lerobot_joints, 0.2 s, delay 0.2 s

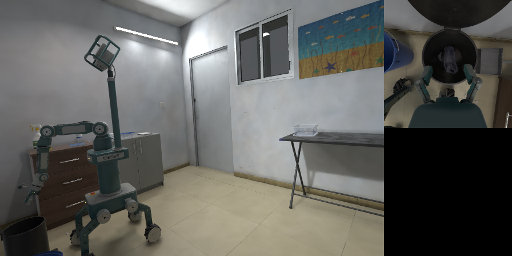R joints 21 82 89 -45 -26 -170, 557 -140 508, 54 13 -83, 26 -97 2, 60. Base. Camera 354 1695 1107, -60 -80 -9, -79 60 -7
{"j1.pos": 21.2, "j2.pos": 81.9, "j3.pos": 88.8, "j4.pos": -45.3, "j5.pos": -26.3, "j6.pos": -169.7, "grip.pos": 85, "forward.pos": 0.0, "left.pos": 0.0, "turn_left.pos": 0.0}

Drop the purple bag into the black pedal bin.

{"j1.pos": 21.6, "j2.pos": 77.3, "j3.pos": 93.6, "j4.pos": -45.4, "j5.pos": -27.0, "j6.pos": -170.0, "grip.pos": 85, "forward.pos": 0.0, "left.pos": -0.1, "turn_left.pos": 0.0}
